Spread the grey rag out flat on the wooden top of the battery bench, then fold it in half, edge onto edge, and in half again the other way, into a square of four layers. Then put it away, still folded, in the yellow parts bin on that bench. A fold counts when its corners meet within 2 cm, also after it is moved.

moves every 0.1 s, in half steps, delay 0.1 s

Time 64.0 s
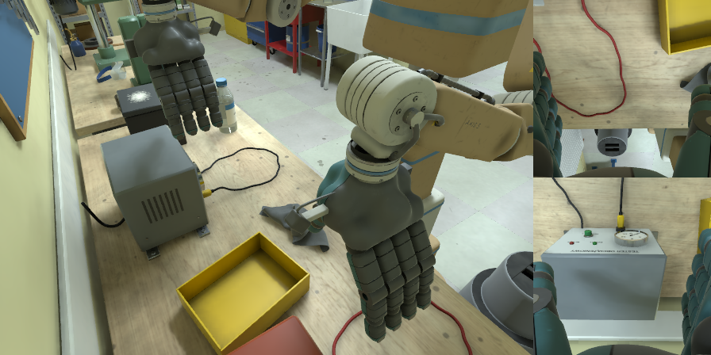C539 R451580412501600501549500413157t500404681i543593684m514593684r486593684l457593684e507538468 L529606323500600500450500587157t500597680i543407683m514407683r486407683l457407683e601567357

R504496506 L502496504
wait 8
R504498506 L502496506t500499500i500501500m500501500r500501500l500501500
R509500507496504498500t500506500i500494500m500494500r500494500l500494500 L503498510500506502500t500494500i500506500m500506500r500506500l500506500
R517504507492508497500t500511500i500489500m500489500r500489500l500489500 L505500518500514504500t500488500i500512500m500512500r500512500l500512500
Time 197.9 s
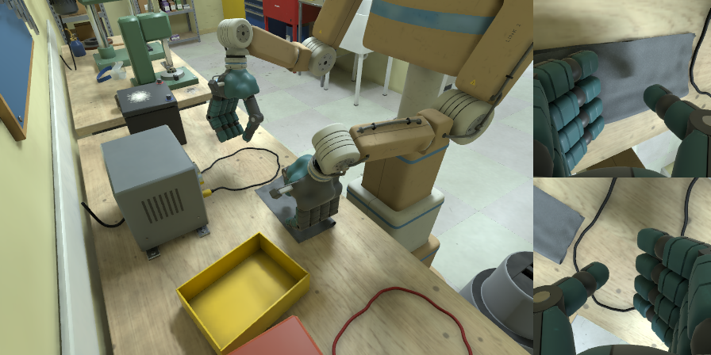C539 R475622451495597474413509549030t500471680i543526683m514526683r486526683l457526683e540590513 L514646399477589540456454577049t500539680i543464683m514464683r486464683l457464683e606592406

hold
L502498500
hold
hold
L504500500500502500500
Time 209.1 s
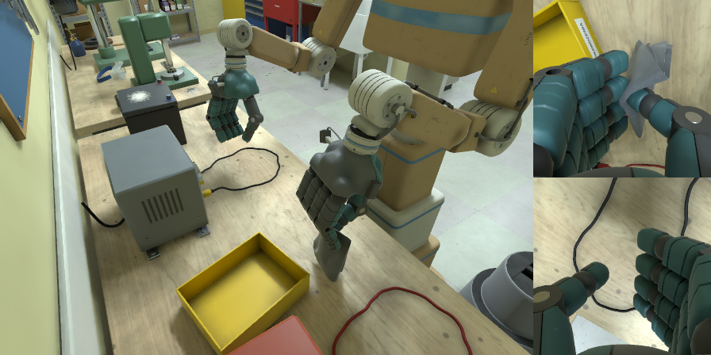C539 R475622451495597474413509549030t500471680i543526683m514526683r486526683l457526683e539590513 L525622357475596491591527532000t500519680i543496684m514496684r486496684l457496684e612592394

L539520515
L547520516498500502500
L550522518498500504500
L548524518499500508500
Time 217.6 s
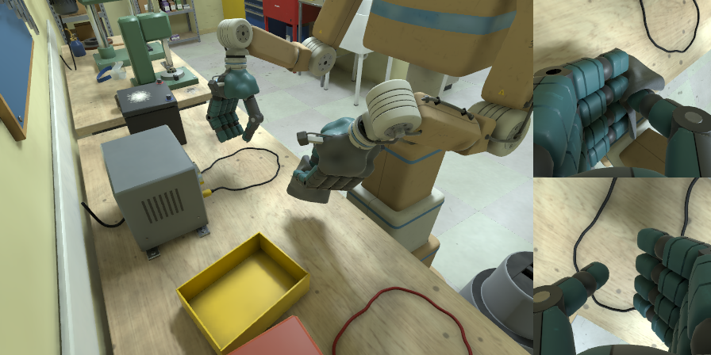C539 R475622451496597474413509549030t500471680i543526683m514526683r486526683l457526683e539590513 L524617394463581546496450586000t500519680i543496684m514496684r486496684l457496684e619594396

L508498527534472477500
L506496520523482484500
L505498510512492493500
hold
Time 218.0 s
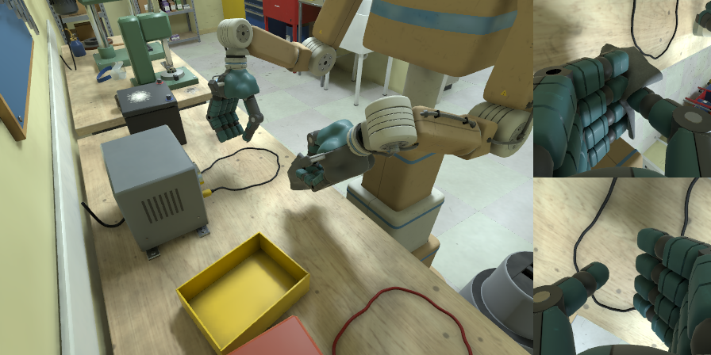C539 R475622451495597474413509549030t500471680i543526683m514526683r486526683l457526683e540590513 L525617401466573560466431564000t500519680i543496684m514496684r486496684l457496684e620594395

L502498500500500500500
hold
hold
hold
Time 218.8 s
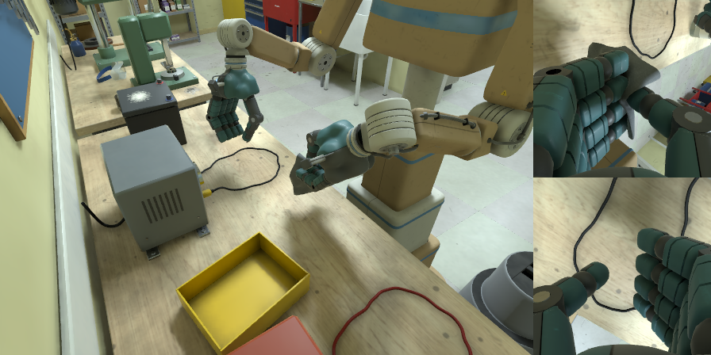C539 R475622451495597474413509549030t500471680i543526683m514526683r486526683l457526683e539590513 L525618401466572560465431563000t500519680i543496684m514496684r486496684l457496684e620594395

hold
hold
hold
hold
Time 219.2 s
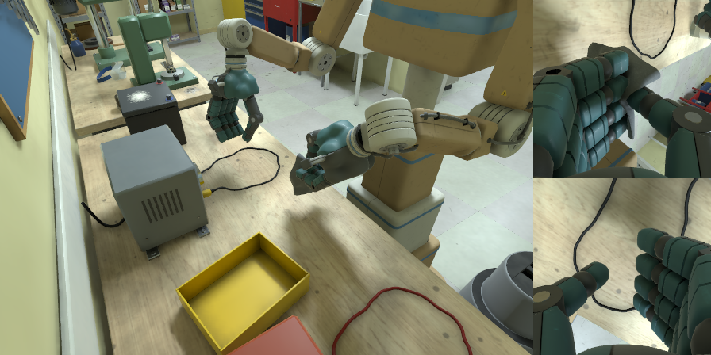C539 R475622451495597474413509549030t500471680i543526683m514526683r486526683l457526683e539590513 L525618401466572560465431563000t500519680i543496684m514496684r486496684l457496684e620594395

hold
hold
hold
hold
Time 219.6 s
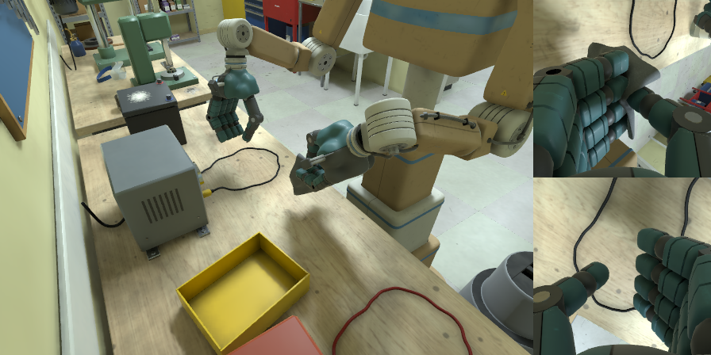C539 R475622451495597474413509549030t500471680i543526683m514526683r486526683l457526683e539590513 L525618401466572560465431563000t500519680i543496684m514496684r486496684l457496684e620594395

hold
hold
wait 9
L508508497
L512520495498498498500
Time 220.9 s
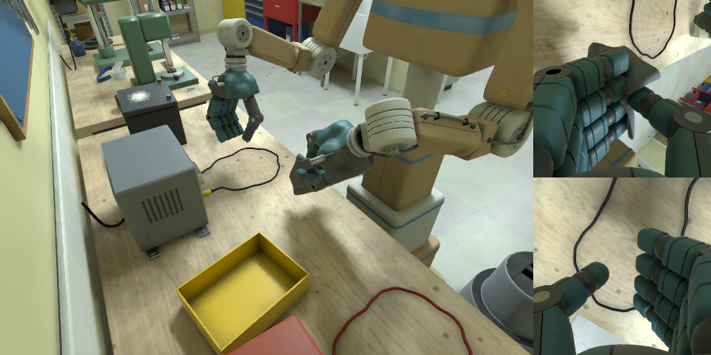C539 R475622451495597474413509549030t500471680i543526683m514526683r486526683l457526683e539590513 L525618401466572560465431563000t500519680i543496684m514496684r486496684l457496684e620594395

L517530487494498496500
L521534480494500496500
L526534470494500496500
L527528462494500498500
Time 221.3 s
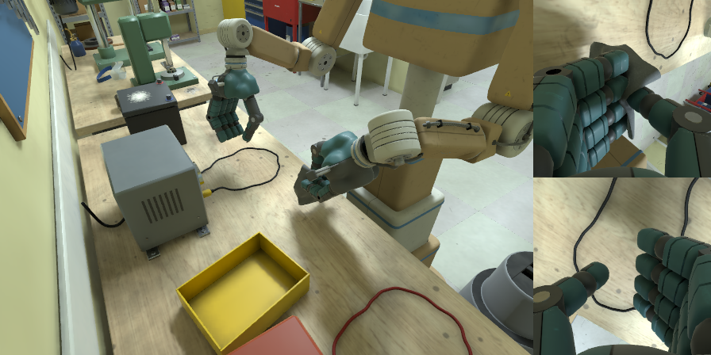C539 R475622451495597474413509549030t500471680i543526683m514526683r486526683l457526683e539590513 L529625398467575558463434565000t500519680i543496684m514496684r486496684l457496684e623595395

L529522458496500498500
L529522456496500498500
L527524456496500498500
L525526460496500498500
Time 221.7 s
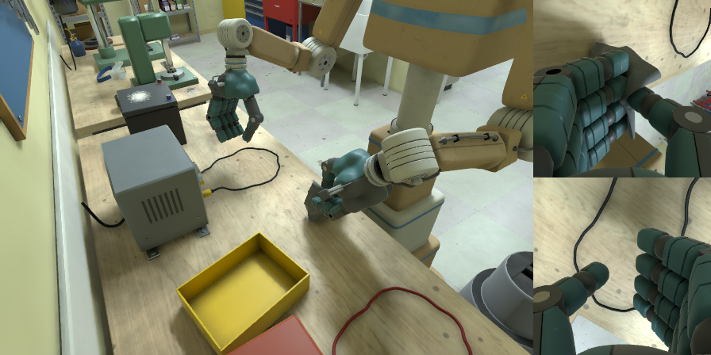C539 R475622451495597474413509549030t500471680i543526683m514526683r486526683l457526683e539590513 L534631388468577555462436567000t500519680i543496684m514496684r486496684l457496684e629594389

L525526462
L525526462498498498500
L525528462498498498500
L525528464496500498500
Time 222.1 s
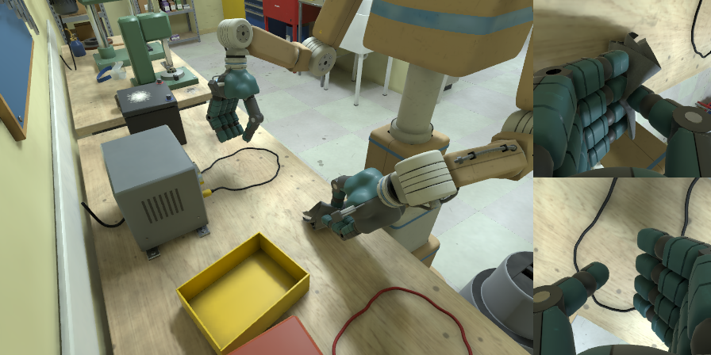C539 R475622451495597474413509549030t500471680i543526683m514526683r486526683l457526683e539590513 L539637379469578554461438568000t500519680i543496684m514496684r486496684l457496684e633592383

L525528464496500498500
L521526464496500498500
L522522468496500498500
L518518471496500498500
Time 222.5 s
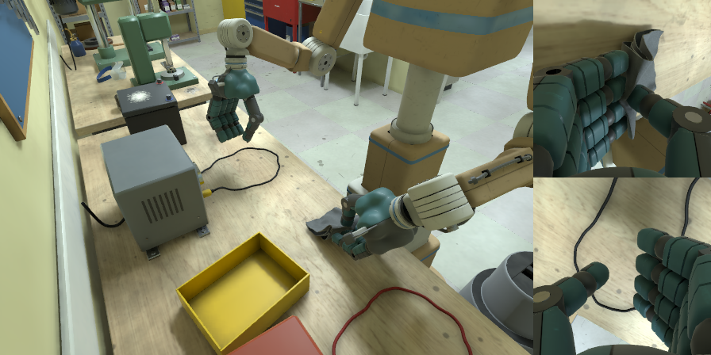C539 R475622451495597474413509549030t500471680i543526683m514526683r486526683l457526683e539590513 L544644371470580552460440569000t500519680i543496684m514496684r486496684l457496684e636590379

L516514479
L509508487
L506502496
L502498500
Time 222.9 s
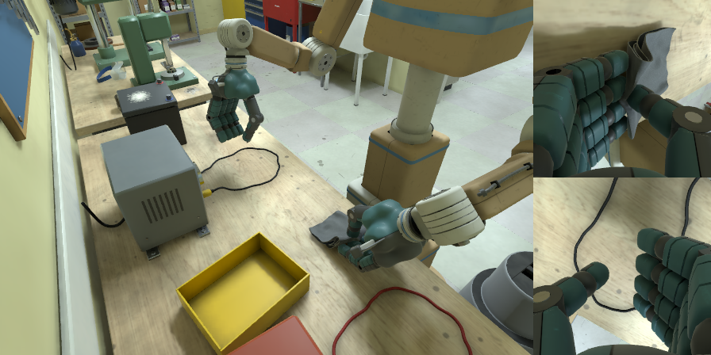C539 R475622451495597474413509549030t500471680i543526683m514526683r486526683l457526683e539590513 L547647367471581551460441570000t500519680i543496684m514496684r486496684l457496684e638589376

hold
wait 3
L498496502
L496496502
hold
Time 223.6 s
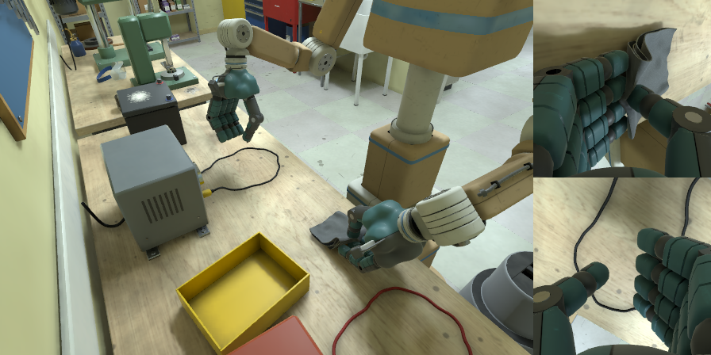C539 R475622451495597474413509549030t500471680i543526683m514526683r486526683l457526683e539590513 L547647367471581551460441570000t500519680i543496684m514496684r486496684l457496684e637589376

hold
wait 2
L504496500498500500500t500495498i500499499m500499499r500500499l500499499
L506496496494500496500t500503499i500489500m500489500r500489500l500489500
L507494491490500495500t500510500i500487499m500487499r500487499l500487499
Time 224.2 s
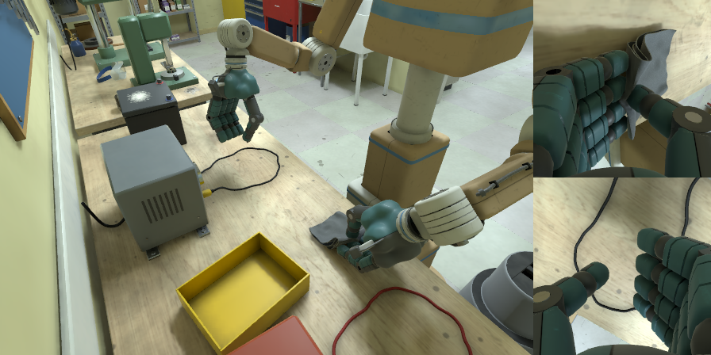C539 R475622451495597474413509549030t500471680i543526683m514526683r486526683l457526683e539590513 L546647367471581551460441570000t500519680i543496684m514496684r486496684l457496684e637589376

L507494489483500491500t500513501i500481500m500480500r500480500l500481500
L511496489477500488500t500511501i500487500m500487500r500484500l500487500
L511496487473500484500i500489500m500489500l500489500
L511496485473500484500i500494500m500494500l500494500
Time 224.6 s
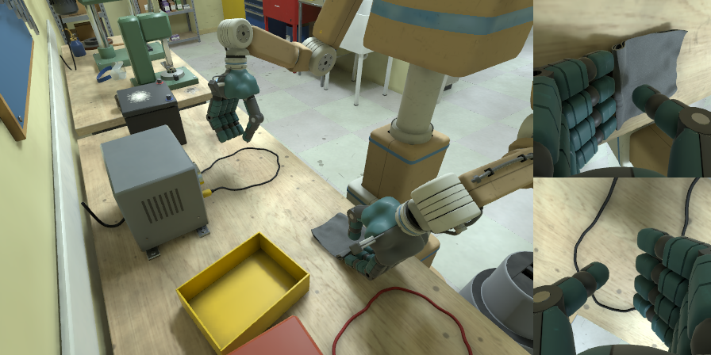C539 R475622451495597475413509549030t500471680i543526683m514526683r486526683l457526683e539590513 L548647364475587543457450575019t500526680i543481683m514481683r486481683l457481683e637590378

L511496483473500484500
L511498483475500486500
L511496483481500487500
L511490485485500491500
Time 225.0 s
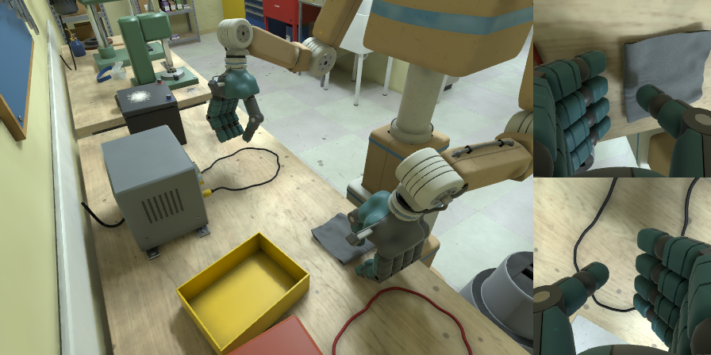C539 R475622451495597474413509549030t500471680i543526683m514526683r486526683l457526683e539590513 L551647359486596523452474584032t500530681i543473683m514473683r486473683l457473683e633592383

L509472491492496497500
L506454500498488502500
L499444508502476506500
L490446521504464506500
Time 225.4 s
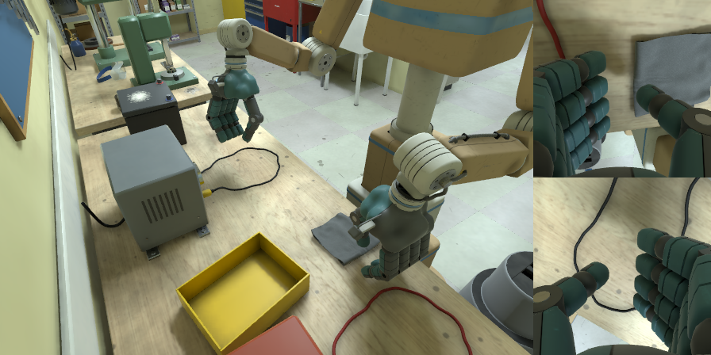C539 R475622451495597474413509549030t500471680i543526683m514526683r486526683l457526683e539590513 L552642357489598516448481583032t500531681i543473683m514473683r486473683l457473683e633592383

L477460538505450508500
L466476553507440510500
L460484559509434511500
L461484561509432511500
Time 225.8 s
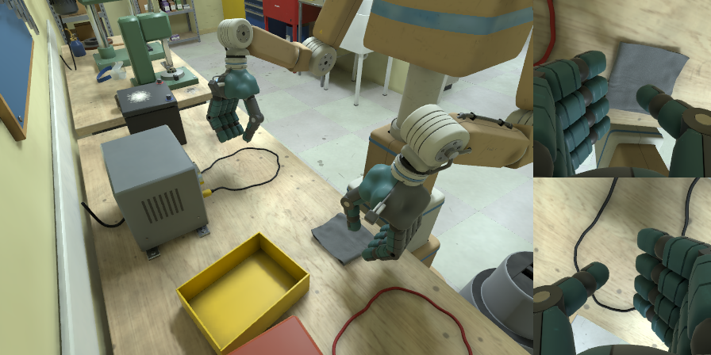C539 R475622451495597475413509549030t500471680i543526683m514526683r486526683l457526683e539590513 L547634363478597513424474559032t500531681i543473683m514473683r486473683l457473683e635594388

L468484553507440510500
L475488542505454508500
L486492523502476504500
L497496508502492502500
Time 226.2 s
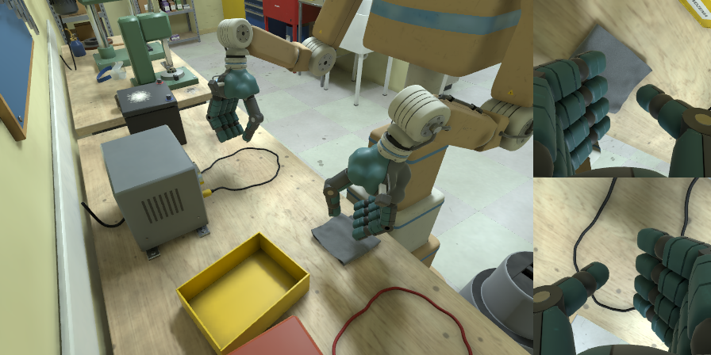C539 R475622451495597474413509549030t500471680i543526683m514526683r486526683l457526683e539590513 L540631374467594506408466520032t500531681i543473683m514473683r486473683l457473683e631597407

hold
hold
hold
hold
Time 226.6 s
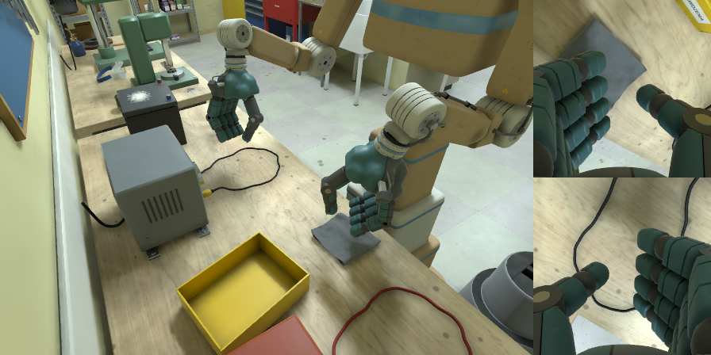C539 R475622451496597474413509549030t500471680i543526683m514526683r486526683l457526683e539590513 L539631375466594506408465516032t500531681i543473683m514473683r486473683l457473683e630597409

L504498500
hold
hold
L502498502
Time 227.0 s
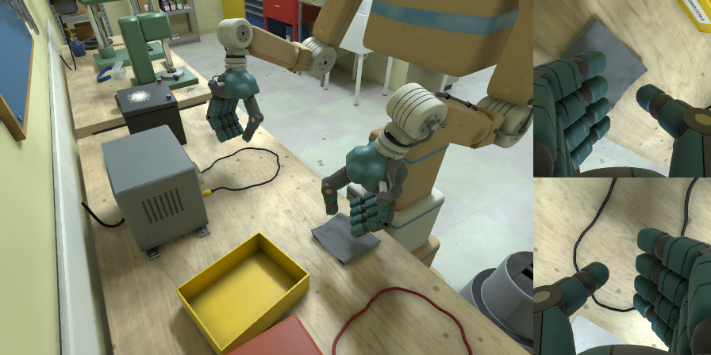C539 R475622451495597474413509549030t500471680i543526683m514526683r486526683l457526683e539590513 L539631375466594506408466516032t500531681i543473683m514473683r486473683l457473683e631597408

hold
hold
L498522502498500494500
L492546505497500488500
L489560509499500486500
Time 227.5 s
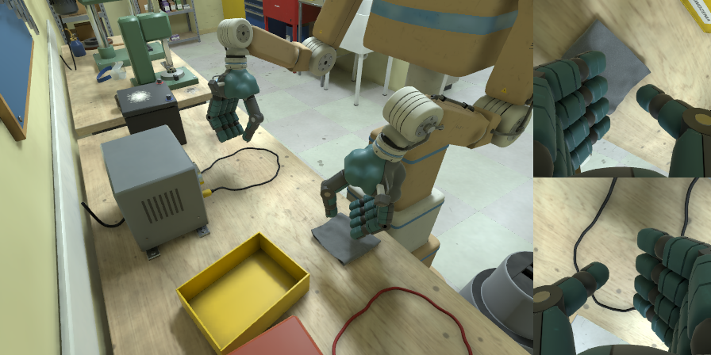C539 R475622451495597474413509549030t500471680i543526683m514526683r486526683l457526683e539590513 L539635375469595505407468517032t500531681i543473683m514473683r486473683l457473683e630597410

L491558509497500486500
L498544504
L500524502498502498500
L506512500500508500500
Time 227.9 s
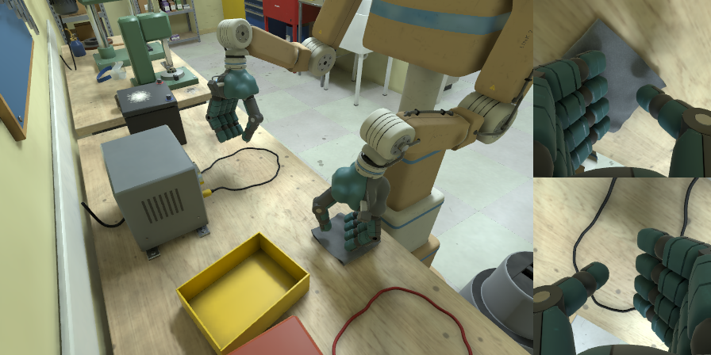C539 R475622451495597474413509549030t500471680i543526683m514526683r486526683l457526683e539590513 L537646376477597504404476518032t500531681i543473683m514473683r486473683l457473683e624597413

L508506497500518498500
L511502491500538496500
L513498489500556496500
L517498489500564498500
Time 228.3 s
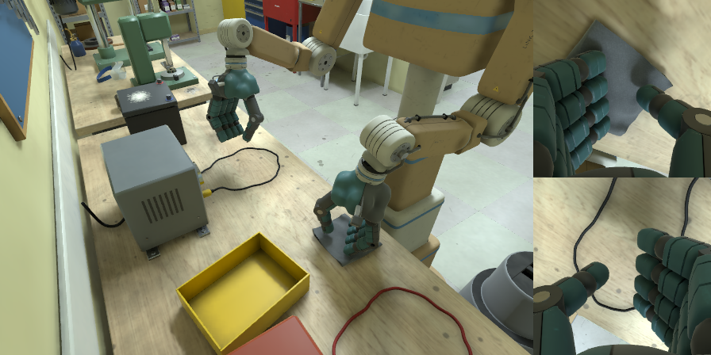C539 R475622451495597474413509549030t500471680i543526683m514526683r486526683l457526683e539590513 L538648376479598507408478532032t500531681i543473683m514473683r486473683l457473683e625597410

L519498490500566498500
L521498490500568498500
L521496490500568500500
L521496490500566500500
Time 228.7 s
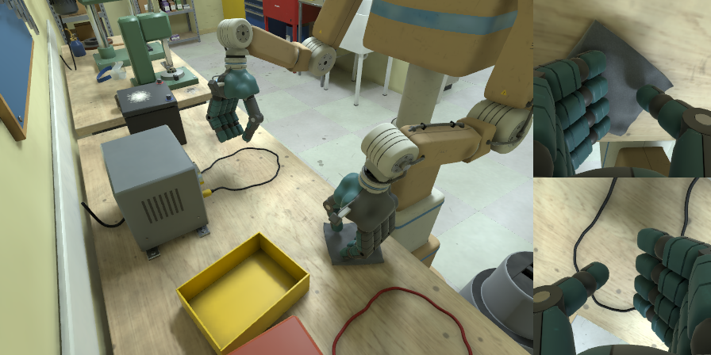C539 R475622451495597474413509549030t500471680i543526683m514526683r486526683l457526683e539590513 L542648373487598516438480576032t500531681i543473683m514473683r486473683l457473683e624596401

L521496492500566500500
L520498494500566500500
L520496496500564500500
L524496498500564498500
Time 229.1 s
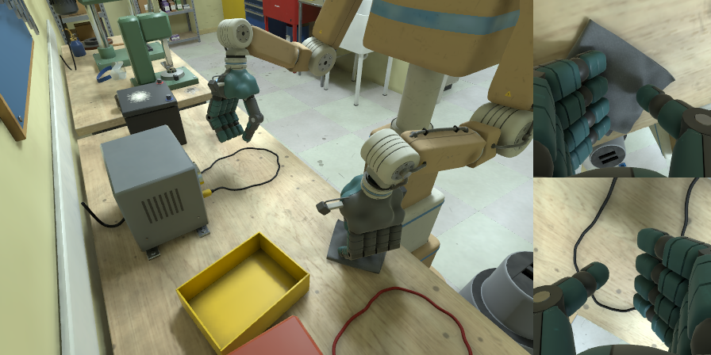C539 R475622451495597474413509549030t500471680i543526683m514526683r486526683l457526683e539590513 L546648371496598520482480596032t500531681i543473683m514473683r486473683l457473683e623595396

L526498504500562498500
L531498510502554500500
L535496513500542500500
L537496517500526498500
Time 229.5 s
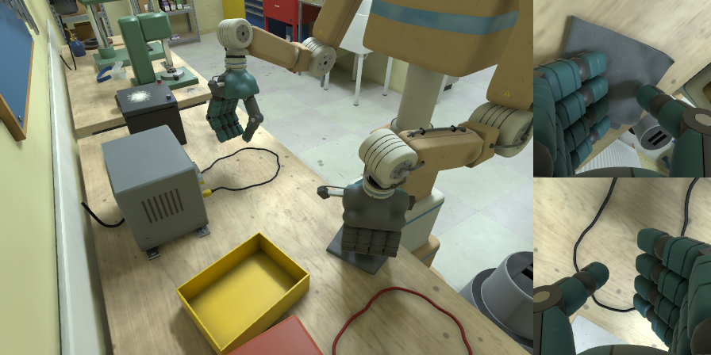C539 R475622451495597474413509549030t500471680i543526683m514526683r486526683l457526683e539590513 L552648372505598520523479595032t500531681i543473683m514473683r486473683l457473683e623595396

L536498521500514498500
L534498519
L527498516
hold
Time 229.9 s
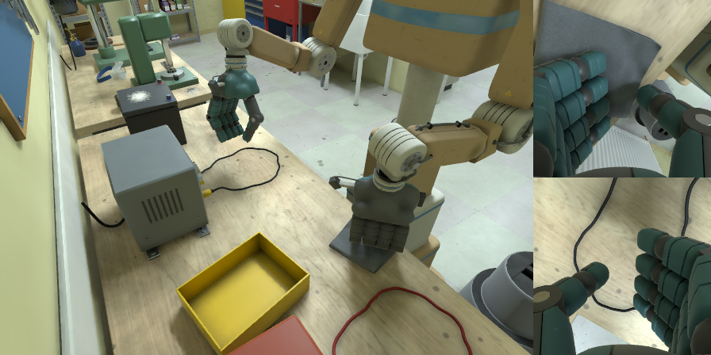C539 R475622451496597474413509549030t500471680i543526683m514526683r486526683l457526683e539590513 L559648376507598519532480592032t500531681i543473683m514473683r486473683l457473683e627596401

L504498504
hold
hold
L502486500
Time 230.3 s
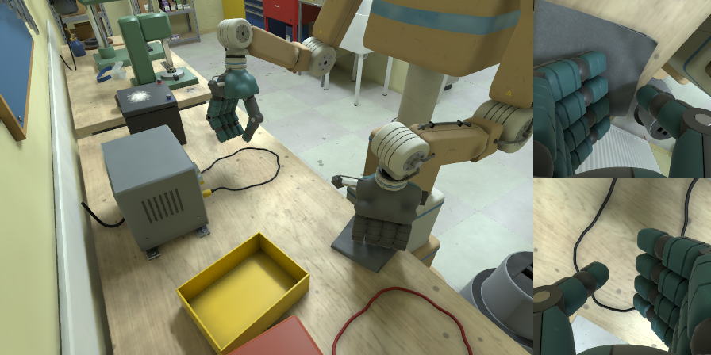C539 R475622451496597474413509549030t500471680i543526683m514526683r486526683l457526683e539590513 L560648377508598519532479592032t500531681i543473683m514473683r486473683l457473683e628597402

L502476500500494502500
L498470498500470502500
L494472494502442500500
L489478491504418502500
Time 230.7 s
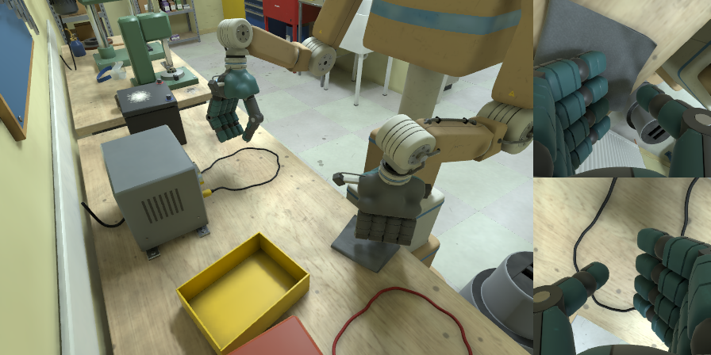C539 R475622451495597474413509549030t500471680i543526683m514526683r486526683l457526683e539590513 L560643376504598520518480596032t500531681i543473683m514473683r486473683l457473683e629596401

L485486487504402502500
L485490489504394502500
L483490491502394502500
L485494493502396502500
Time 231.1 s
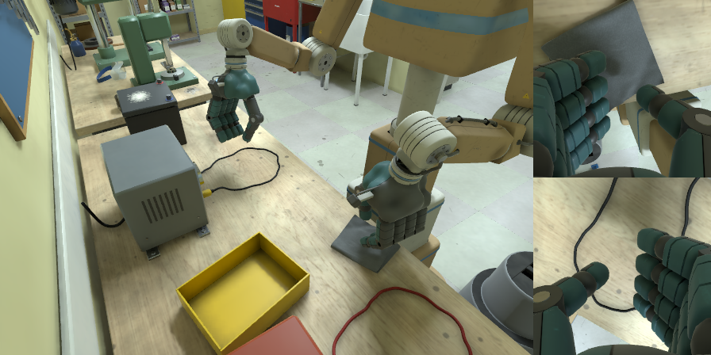C539 R475622451496597474413509549030t500471680i543526683m514526683r486526683l457526683e539590513 L556641373488597520450477583032t500531681i543473683m514473683r486473683l457473683e635596397

L483498493500398502500
L481502491500398502500
L479504492500398502500
L483510493498404500500
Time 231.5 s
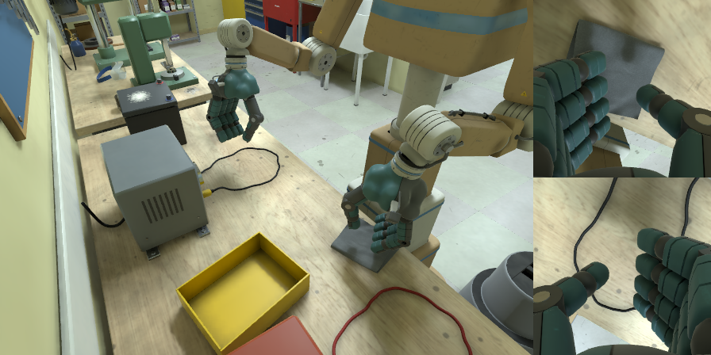C539 R475622451495597474413509549030t500471680i543526683m514526683r486526683l457526683e539590513 L552641371476597507406475525032t500531681i543473683m514473683r486473683l457473683e639597403

L485514493498416500500
L490522497498446500500
L498528500500476500500
L502522500500494500500
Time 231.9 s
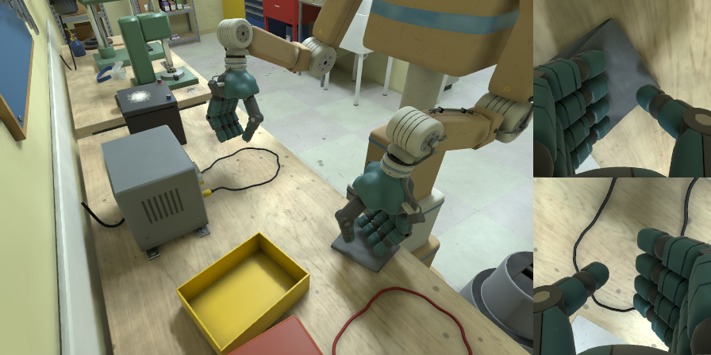C539 R475622451495597474413509549030t500471680i543526683m514526683r486526683l457526683e539590513 L548645370476597494406476476032t500531681i543473683m514473683r486473683l457473683e635598414

L504510500
L504502500
L502500502
hold
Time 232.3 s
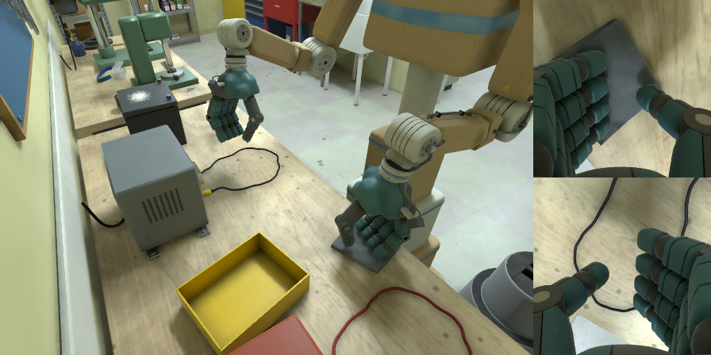C539 R475622451495597474413509549030t500471680i543526683m514526683r486526683l457526683e539590513 L549648370476597494406476475032t500531681i543473683m514473683r486473683l457473683e635598415

hold
L506500500498504500500
L510502499498510500500i500500501m500500501r500500501l500500501
L520502498498518500500
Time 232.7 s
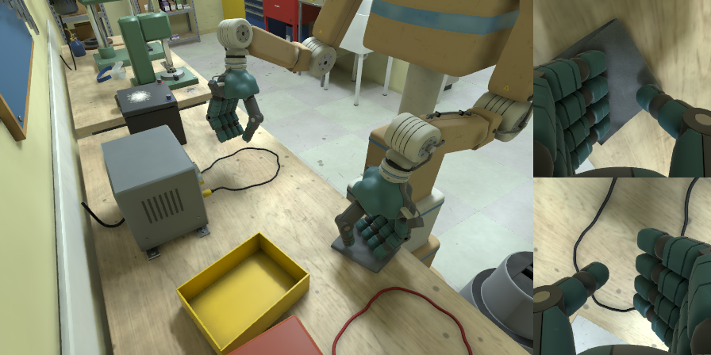C539 R475622451496597474413509549030t500471680i543526683m514526683r486526683l457526683e539590513 L549648370476597494406476477032t500531681i543473683m514473683r486473683l457473683e635598416

L528502498500528500500i500499501m500499501r500499501l500499501
L532502496500534500500
L532502496500534500500
L528502496500528498500m500497501r500497501l500497501
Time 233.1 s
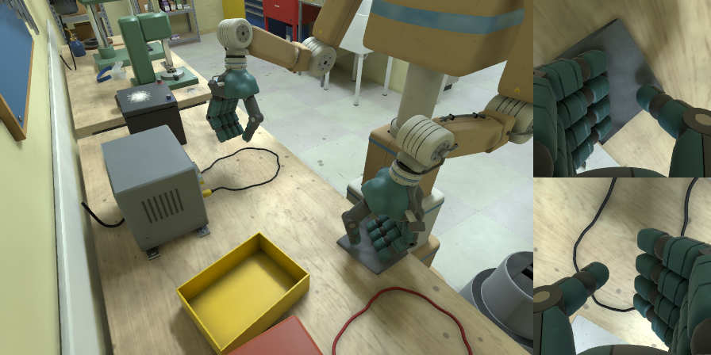C539 R475622451496597474413509549030t500471680i543526683m514526683r486526683l457526683e539590513 L553648369475597499403475496031t500531681i543474683m514474683r486474683l457474683e640598412

L522502498500522498500i500497501
L514502499500514500500
Li500497500m500497500r500497500l500497500
Lm500496500r500496500l500496500
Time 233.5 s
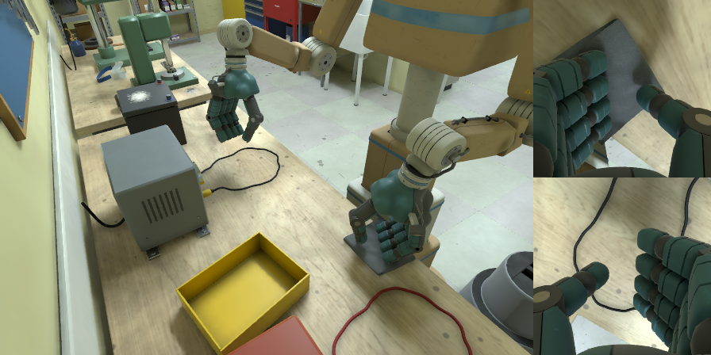C539 R475622451495597474413509549030t500471680i543526683m514526683r486526683l457526683e539589513 L557648369476597502403476509031t500531681i543474684m514474684r486474684l457474684e644597408

Li500497500
hold
L506500502m500497501r500497501l500497501
L508498503i500498501
L508488503
L508476503498498502500
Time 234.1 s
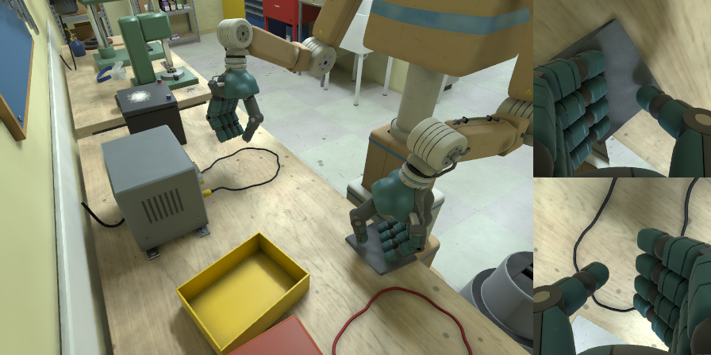C539 R475622451495597474413509549030t500471680i543526683m514526683r486526683l457526683e539590513 L557648369476597502403476509033t500531681i543472683m514472683r486472683l457472683e645597408

L518470503497488514500i500501500m500501500r500501500l500501500
L532470504498476526500
L544476505499468536500
L546484504499466540500i500502500m500502500r500502500l500502500
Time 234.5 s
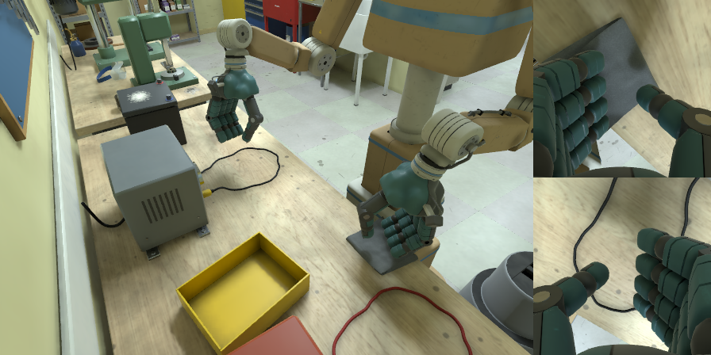C539 R475622451496597474413509549030t500471680i543526683m514526683r486526683l457526683e539590513 L561643369467594498406467501034t500531681i543471684m514471684r486471684l457471684e654596411

L532490502500476528500
hold
hold
hold
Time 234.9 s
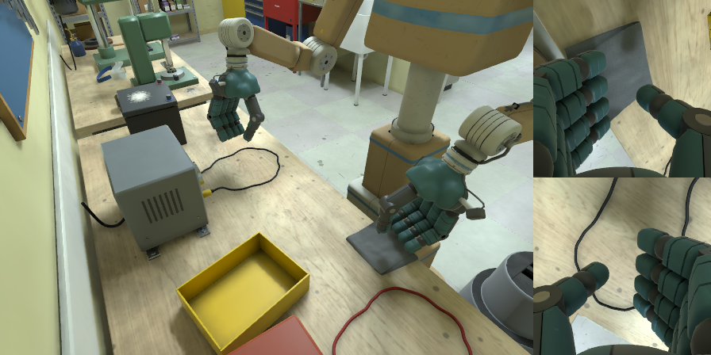C539 R475622451495597474413509549030t500471680i543526683m514526683r486526683l457526683e539589513 L567640369450586491415449485032t500531681i543473684m514473684r486473684l457473684e670592418

hold
hold
L506496504
L504496504
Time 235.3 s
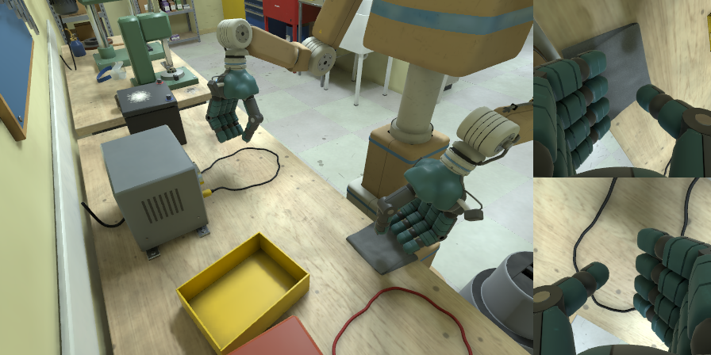C539 R475622451495597474413509549030t500471680i543526683m514526683r486526683l457526683e539589513 L566641369451587491415450486032t500531681i543473684m514473684r486473684l457473684e670592418

hold
hold
hold
hold
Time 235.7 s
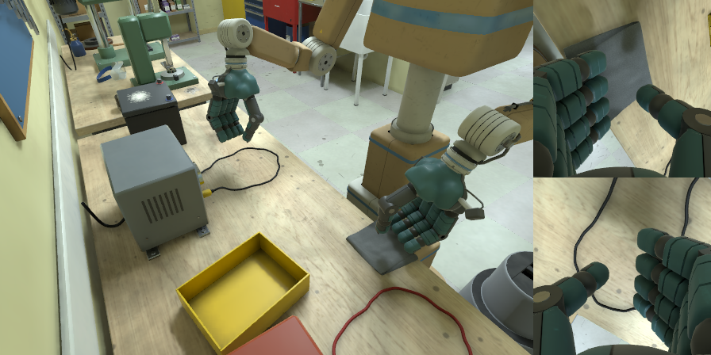C539 R475622451495597474413509549030t500471680i543526683m514526683r486526683l457526683e539589513 L567641369451586491415450486032t500531681i543473684m514473684r486473684l457473684e670592418

L517498507497490510500t500505500i500495500m500495500r500495500l500495500
L531500512492480523500
L550504520489466537500
L560506523485458543500
